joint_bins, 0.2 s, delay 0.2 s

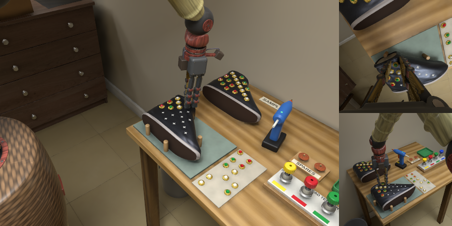R joints -7 45 7 89 3 42 -163, 671 91 109, -5 3 -100, -22 -98 -2, 27. Torso joints 265. Camera 226 -577 694, 38 68 -63, 88 -48 0

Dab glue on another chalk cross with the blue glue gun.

128 128 128 128 128 128 128 47 128
